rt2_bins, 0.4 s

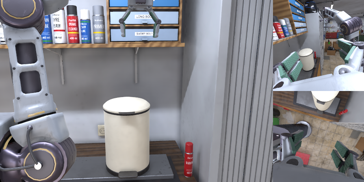R 326 -488 737, 2 3 -100, -2 -100 -3, 96. L 329 103 730, 18 -98 -8, -95 -19 23, 112. Camera -425 -439 709, 98 -5 -22, -5 -100 -1

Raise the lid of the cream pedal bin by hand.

0 153 129 68 161 104 95 141 128 128 128 128 128 128 0
